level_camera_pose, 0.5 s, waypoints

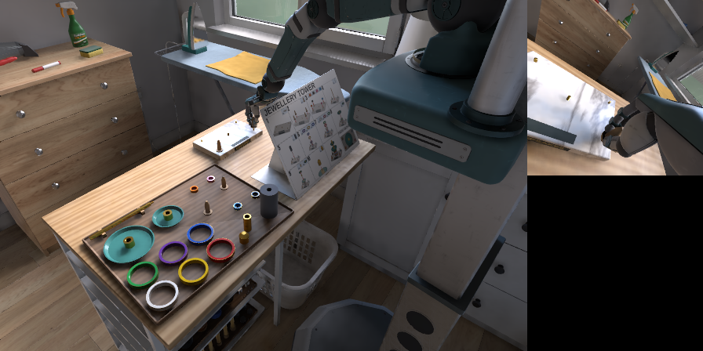R -42 655 1190, 0 100 1, -53 -1 85, 6, tips 15 36 124, 24 56 126, 6 58 125. Base. Camera 1534, 0 61 79, 100 0 0
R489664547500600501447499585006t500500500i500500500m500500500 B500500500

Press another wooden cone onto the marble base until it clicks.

R489670547499600502447498585000t500514495i499492497m500492496
